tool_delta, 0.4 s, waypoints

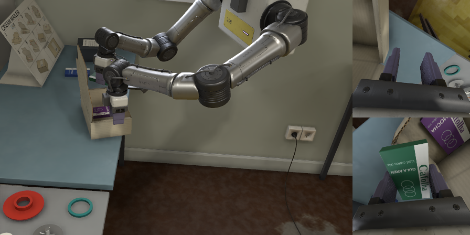R -218 852 1484, -6 100 -5, -30 -6 -95, 58. L -129 825 1175, 0 100 0, 34 0 -94, 40. Base. Camera 965, 5 57 82, 100 -10 0

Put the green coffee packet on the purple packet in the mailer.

R525564502504505448498 L500500500 B500500500
